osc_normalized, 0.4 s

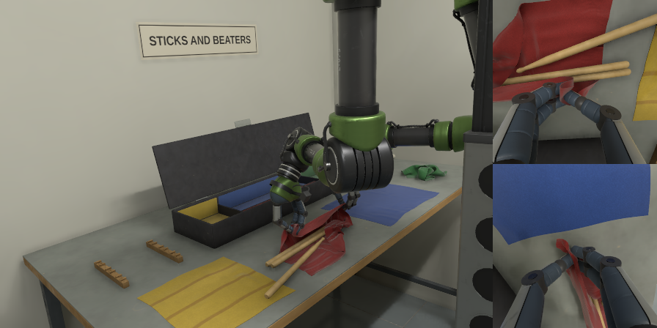R 375 -189 850, 0 1 -100, -99 14 0, 0, tips 0 -7 145, 12 3 147, -12 2 146. L 374 87 862, 0 -2 -100, 19 98 -2, 0, tips 0 -7 139, 12 -15 144, -12 -16 145. Base. Camera -289 822 1295, 72 -65 -24, -68 -73 -8

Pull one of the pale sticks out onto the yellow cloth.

[0.001, 0.001, 0.012, 0.001, 0.002, 0.014, 1.00, 0.000, 0.000, 0.000, 0.000, 0.000, 0.000, 0.000, 0.000, 0.000, 0.007, 0.003, 0.022, 0.014, -0.006, -0.055, 1.00, 0.000, 0.000, 0.000, 0.000, 0.000, 0.000, 0.000, 0.000, 0.000, 0.000, 0.000, 0.000]
